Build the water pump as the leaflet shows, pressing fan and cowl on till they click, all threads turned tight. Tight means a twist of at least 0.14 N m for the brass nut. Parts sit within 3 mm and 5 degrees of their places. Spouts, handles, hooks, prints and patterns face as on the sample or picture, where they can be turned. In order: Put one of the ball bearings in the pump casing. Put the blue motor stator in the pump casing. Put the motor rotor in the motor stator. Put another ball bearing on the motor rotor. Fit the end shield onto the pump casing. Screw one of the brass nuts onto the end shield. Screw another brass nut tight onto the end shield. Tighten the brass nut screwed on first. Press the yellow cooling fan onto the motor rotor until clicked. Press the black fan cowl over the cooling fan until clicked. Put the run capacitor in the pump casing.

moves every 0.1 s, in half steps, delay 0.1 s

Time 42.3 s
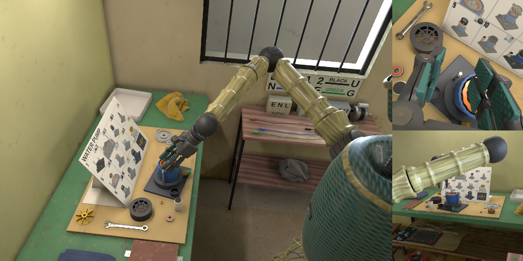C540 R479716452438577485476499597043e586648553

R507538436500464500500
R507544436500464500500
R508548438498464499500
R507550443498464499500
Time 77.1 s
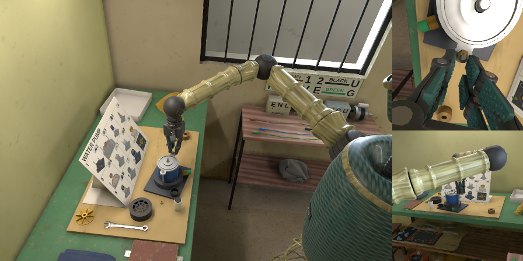C540 R485728492501600505405500530016e584658554

R486500486
R486500467
R493500471
R505500488
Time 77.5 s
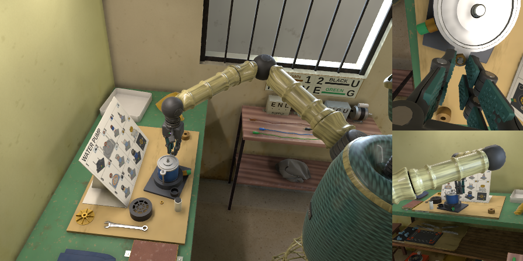C540 R484728488502600505405501530016e581657552

R512500513
R515498529
R506498521
R493498502
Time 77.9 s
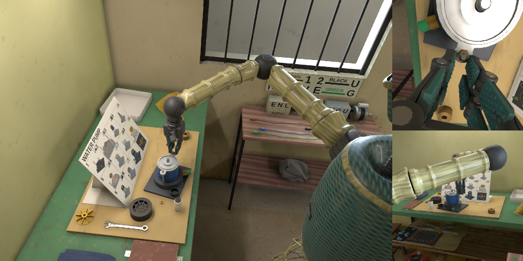C540 R485728492501600505405500530016e584657554

R486498483
R486500473
R495500478
R503500490
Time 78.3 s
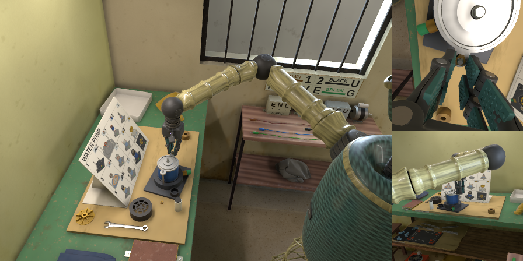C540 R484728488502600505405500530016e581656552

R512500508
R513498522
R503498521e511510509
R495498509
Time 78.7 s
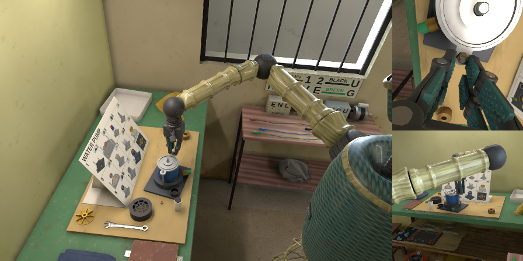C540 R485728491501600505405500530016e584657554

R488500490
R487500476
R495500478
R505498488
